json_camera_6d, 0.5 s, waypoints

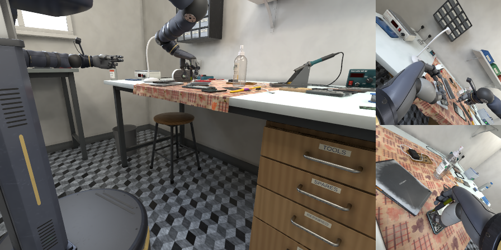R 14 -256 976, 17 94 29, 99 -15 -7, 22, tips 14 28 124, 24 65 125, 6 65 125, -10 40 66, -21 39 60. L -383 -367 1048, 97 7 -23, -24 28 -93, 35, tips 15 -22 124, 24 -72 125, 6 -72 125, -10 -40 66, -22 -39 59. Base. Camera 856, 0 -96 -29
{"right": {"position": [0.014, -0.256, 0.976], "rotation": [0.023, -0.298, 0.954, 0.986, -0.152, -0.071], "gripper": 0.022, "thumb": [0.014, 0.028, 0.124], "index": [0.024, 0.065, 0.125], "middle": [0.006, 0.065, 0.125], "ring": [-0.010, 0.040, 0.066], "little": [-0.021, 0.039, 0.060]}, "left": {"position": [-0.383, -0.367, 1.048], "rotation": [-0.002, -0.956, -0.292, -0.243, 0.284, -0.927], "gripper": 0.035, "thumb": [0.015, -0.022, 0.124], "index": [0.024, -0.072, 0.125], "middle": [0.006, -0.072, 0.125], "ring": [-0.010, -0.040, 0.066], "little": [-0.022, -0.039, 0.059]}, "base": [0.000, 0.000, 0.000]}

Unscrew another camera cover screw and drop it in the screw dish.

{"right": {"position": [0.014, -0.251, 0.977], "rotation": [0.023, -0.294, 0.956, 0.987, -0.148, -0.069], "gripper": 0.005, "thumb": [0.015, 0.036, 0.124], "index": [0.024, 0.057, 0.125], "middle": [0.006, 0.057, 0.125], "ring": [-0.010, 0.040, 0.066], "little": [-0.021, 0.039, 0.059]}, "left": {"position": [-0.382, -0.367, 1.049], "rotation": [-0.001, -0.956, -0.292, -0.243, 0.283, -0.928], "gripper": 0.035, "thumb": [0.016, -0.022, 0.124], "index": [0.024, -0.071, 0.125], "middle": [0.006, -0.072, 0.125], "ring": [-0.010, -0.040, 0.066], "little": [-0.021, -0.039, 0.059]}, "base": [0.000, 0.000, 0.000]}
